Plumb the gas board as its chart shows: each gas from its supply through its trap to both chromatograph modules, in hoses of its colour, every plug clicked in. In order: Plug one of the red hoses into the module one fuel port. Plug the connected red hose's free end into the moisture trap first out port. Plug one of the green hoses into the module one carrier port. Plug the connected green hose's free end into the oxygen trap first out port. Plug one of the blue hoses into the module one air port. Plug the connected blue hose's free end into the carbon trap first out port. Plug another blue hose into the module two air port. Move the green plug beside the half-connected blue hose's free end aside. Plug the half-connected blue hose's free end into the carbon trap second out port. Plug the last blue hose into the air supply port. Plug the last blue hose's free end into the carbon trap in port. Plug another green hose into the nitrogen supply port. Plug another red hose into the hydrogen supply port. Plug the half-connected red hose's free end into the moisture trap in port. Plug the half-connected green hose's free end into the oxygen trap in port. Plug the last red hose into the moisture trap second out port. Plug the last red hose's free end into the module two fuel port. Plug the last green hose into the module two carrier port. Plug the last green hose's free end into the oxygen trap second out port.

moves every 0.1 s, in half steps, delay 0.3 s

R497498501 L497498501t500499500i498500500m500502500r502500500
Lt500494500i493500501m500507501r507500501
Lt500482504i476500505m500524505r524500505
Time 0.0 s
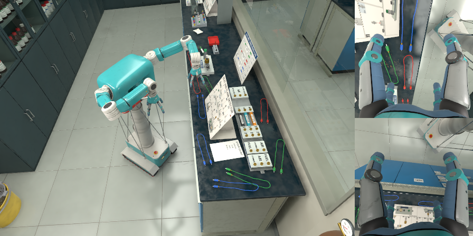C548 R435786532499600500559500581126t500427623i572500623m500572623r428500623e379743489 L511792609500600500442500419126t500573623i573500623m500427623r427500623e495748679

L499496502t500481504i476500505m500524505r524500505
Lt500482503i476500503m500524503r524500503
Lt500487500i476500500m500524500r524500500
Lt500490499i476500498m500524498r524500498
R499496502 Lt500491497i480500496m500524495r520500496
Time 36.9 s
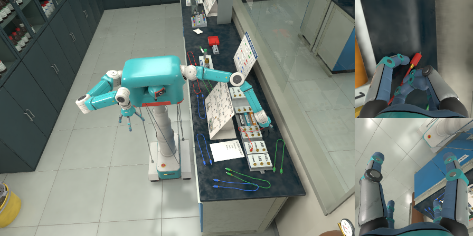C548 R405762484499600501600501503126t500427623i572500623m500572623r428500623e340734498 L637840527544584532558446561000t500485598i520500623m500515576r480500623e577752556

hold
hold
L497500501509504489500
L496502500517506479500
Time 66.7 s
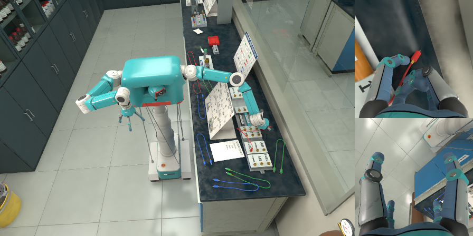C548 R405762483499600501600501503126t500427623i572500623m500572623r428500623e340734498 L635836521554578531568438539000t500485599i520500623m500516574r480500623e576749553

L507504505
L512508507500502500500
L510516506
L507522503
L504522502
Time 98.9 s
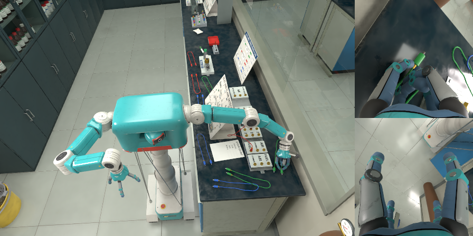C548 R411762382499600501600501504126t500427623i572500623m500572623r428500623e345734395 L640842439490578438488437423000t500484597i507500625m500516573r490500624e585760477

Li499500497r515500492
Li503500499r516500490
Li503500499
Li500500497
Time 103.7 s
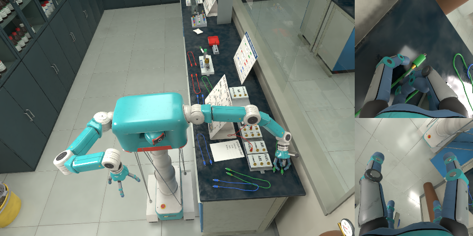C548 R411762382499600501600501505126t500427623i572500623m500572623r428500623e345734395 L640842438498578438497438422000t500484598i520500623m500516573r480500622e585755477

Li503500501
Li502500500
Li502500499
Li501500498
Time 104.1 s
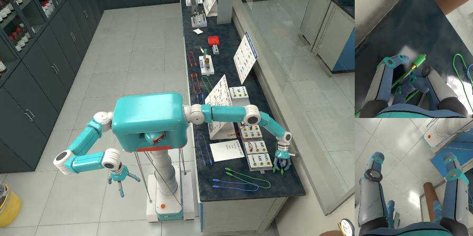C548 R411762382499600501600501505126t500427623i572500623m500572623r428500623e345734395 L640842438498578438497438422000t500484597i521500624m500516573r480500623e585755477

Li500500498
hold
Li499500500
Li499500501r501500499
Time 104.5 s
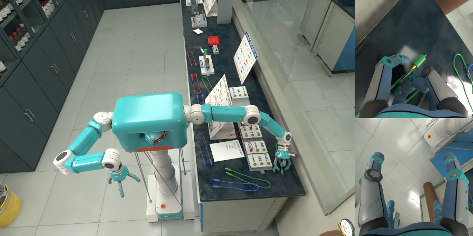C548 R411762382499600501600501505126t500427623i572500623m500572623r428500623e345734395 L640842438498578438497438422000t500484597i521500622m500516573r480500623e585755477

Li490500500r499500499
Li490500500r510500500
Li490500500
Li490500500r510500500
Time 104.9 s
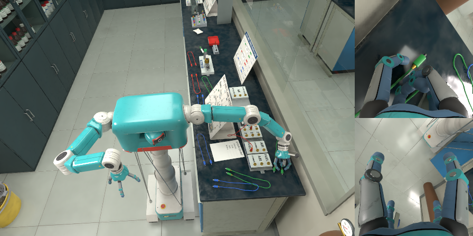C548 R411762382499600501600501505126t500427623i572500623m500572623r428500623e345734395 L640842438498578438498438422000t500484598i519500623m500516573r480500623e585755477

Lr510500499
Li496500500r510500499
Li496500500r510500499
Li495500499r511500498
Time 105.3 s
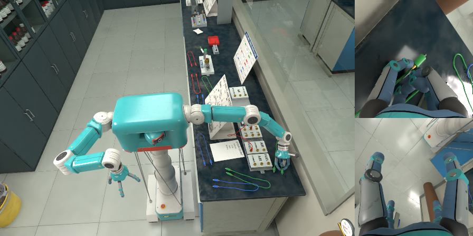C548 R411762382499600501600501505126t500427623i572500623m500572623r428500623e345734395 L640842438498578438498438422000t500484597i508500623m500516573r490500624e585755477

Li493500497r512500495
Li491500495r511500493
Li491500494r503500497
Lr497500499
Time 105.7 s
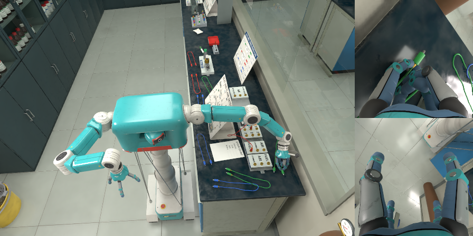C548 R411762382499600501600501505126t500427623i572500623m500572623r428500623e345734395 L640842438498578438497438422000t500484598i509500625m500516573r494500626e585755477

Li491500493r495500499
hold
Li505500500r499500500
Li513500503r500500501
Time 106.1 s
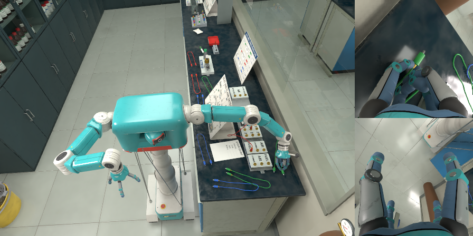C548 R411762382499600501600501505126t500427623i572500623m500572623r428500623e345734395 L640842438498578438498438422000t500484597i506500622m500516573r489500624e585755477

Li515500504r501500501
Lr501500502
Li500500501
Li495500499r500500501
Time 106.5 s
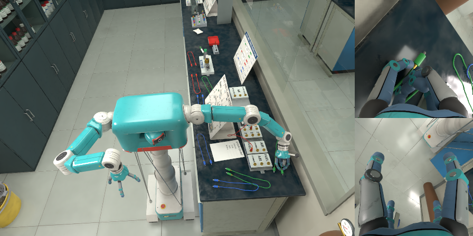C548 R411762382499600501600501505126t500427623i572500623m500572623r428500623e345734395 L640842438498578438498438422000t500484597i514500623m500516573r489500625e585755477

Li494500499r499500500
Lr498500499
Lr495500499
Lr494500499
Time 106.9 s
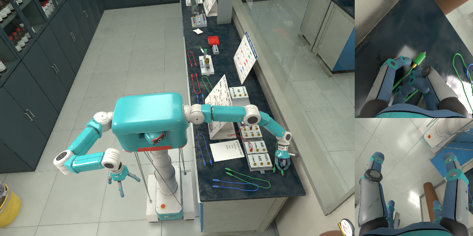C548 R411762382499600501600501505126t500427623i572500623m500572623r428500623e345734395 L640842438498578438498438422000t500484598i514500624m500516573r490500626e585755477

Lr495500499
Lr496500500
Li499500500r500500501
Li499500499r503500501
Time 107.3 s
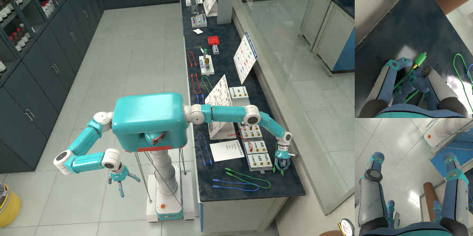C548 R411762382499600501600501505126t500427623i572500623m500572623r428500623e345734395 L640842438498578438498438422000t500484597i512500623m500516573r486500624e585755477

L500498500r505500501
L499500497r510500500
L502500496i501500500r510500499
Lr509500498
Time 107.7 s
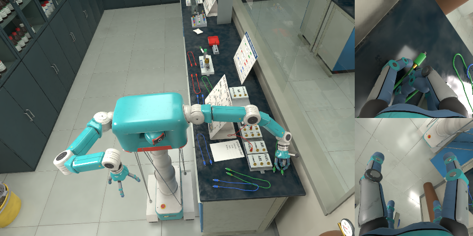C548 R411762382499600501600501505126t500427623i572500623m500572623r428500623e345734395 L640842438498578438498438422000t500484598i511500622m500516573r488500625e585755477

Lr505500498
Li500500501r499500499
Li499500501r492500500
Li490500499r491500500
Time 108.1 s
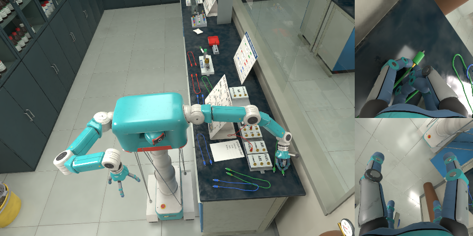C548 R411762382499600501600501505126t500427623i572500623m500572623r428500623e345734395 L640842438497578438498438422000t500484597i513500623m500516573r495500624e585755477

Li490500499r494500499
Li490500499r501500500
Li490500498r505500500
Li493500498r510500499
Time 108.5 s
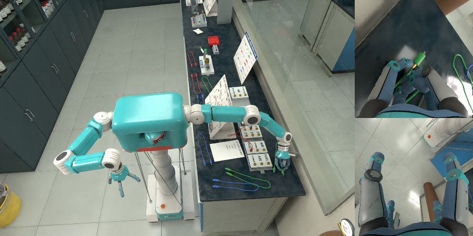C548 R411762382499600501600501505126t500427623i572500623m500572623r428500623e345734395 L640842438498578438497438422000t500484597i507500623m500516573r488500623e585755477

Li496500497r511500498
Li502500499r512500497
Li509500501r516500494
Li510500501r517500491
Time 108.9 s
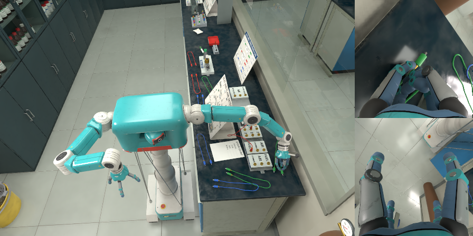C548 R411762382499600501600501505126t500427623i572500623m500572623r428500623e345734395 L640842438498578438497438422000t500484597i505500625m500516573r489500626e585755477

Li509500500r512500492
Li502500498r503500496
Li495500497r493500500
Li495500497r490500501
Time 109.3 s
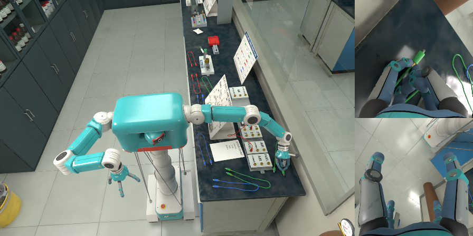C548 R411762382499600501600501505126t500427623i572500623m500572623r428500623e345734395 L640842438498578438497438422000t500484597i515500625m500516573r501500621e585755477

Lr488500502
L499498502i504500498r488500502
Li504500500
Li502500501r497500501
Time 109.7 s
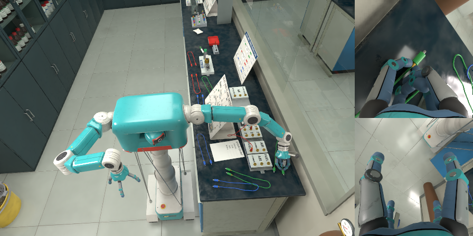C548 R411762382499600501600501505126t500427623i572500623m500572623r428500623e345734395 L640843438498578438498438422000t500484597i512500622m500516573r493500621e585755477

Li500500502
hold
Li498500501r501500500
Li498500501
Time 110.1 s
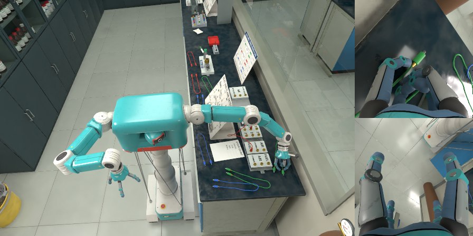C548 R411762382499600501600501505126t500427623i572500623m500572623r428500623e345734395 L640843438498578438498438422000t500484597i514500622m500516573r485500623e585755477

Li498500501
Li498500500
hold
Li500500499
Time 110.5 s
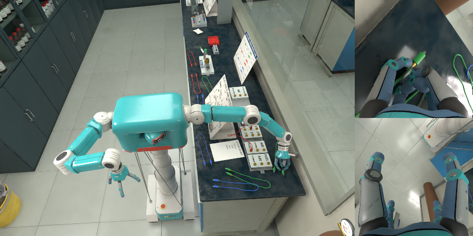C548 R411762382499600501600501505126t500427623i572500623m500572623r428500623e345734395 L640842438498578438497438422000t500484597i512500624m500516573r486500623e585755477

Li502500498
Li503500498
Li503500499
Li501500501
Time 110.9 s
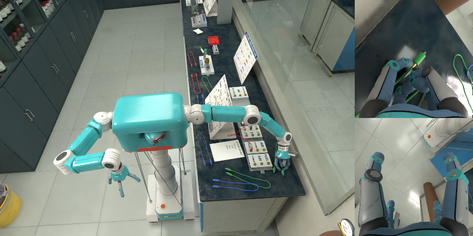C548 R411762382499600501600501505126t500427623i572500623m500572623r428500623e345734395 L640842438498578438498438422000t500484598i512500623m500516573r486500623e585755477

hold
L500496500i499500501
L499496497i499500501
hold
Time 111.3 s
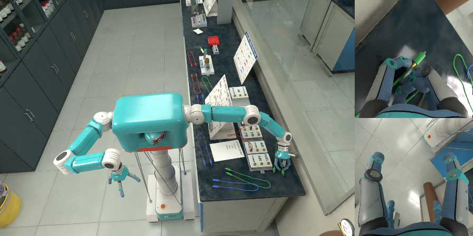C548 R411762382499600501600501505126t500427623i572500623m500572623r428500623e345734395 L640843438498578438498438422000t500484597i514500623m500516573r486500623e585755477

hold
hold
Li494500500r507500501
Li493500499
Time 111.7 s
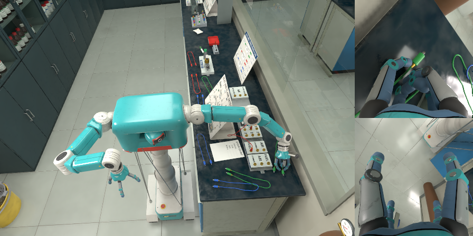C548 R411762382499600501600501505126t500427623i572500623m500572623r428500623e345734395 L640842437498578438498438422000t500484597i513500624m500516573r486500623e585755477

Li491500499r506500500
Li492500499r504500499
Li492500498r505500498
Li492500497r508500497
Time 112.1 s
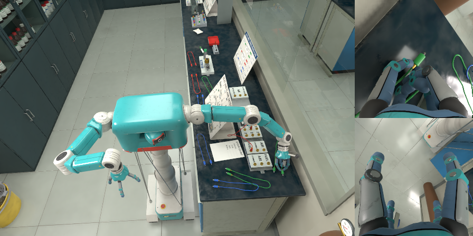C548 R411762382499600501600501505126t500427623i572500623m500572623r428500623e345734395 L640842437498578438498438422000t500484597i508500624m500516573r491500624e585755477

Li492500495r510500495
Li493500495r512500493
Li496500496r514500491
Li497500496r515500490
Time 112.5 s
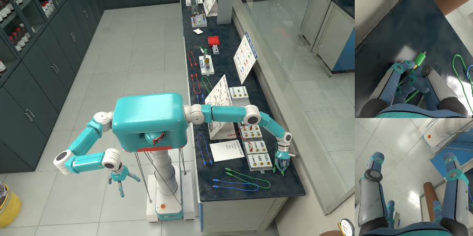C548 R411762382499600501600501505126t500427623i572500623m500572623r428500623e345734395 L640842437498578438498438422000t500484597i507500624m500516573r491500625e585755477

Lr515500490
hold
hold
L500490500
